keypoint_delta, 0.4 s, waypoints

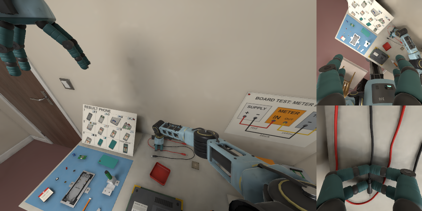R 8 731 445, 0 100 0, -7 0 -100, 0, tips 19 -5 108, 19 7 108, -19 11 107, -19 -10 107. L -255 78 266, 0 100 0, 94 0 34, 112, tips 19 66 131, 19 -66 131, -19 -66 131, -19 66 131. Base. Camera 1542, 0 61 79, 100 0 0

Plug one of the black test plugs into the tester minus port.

R501487499500499500500499500t500508494i500487490m500487491r500511492 L500500501 B500500500
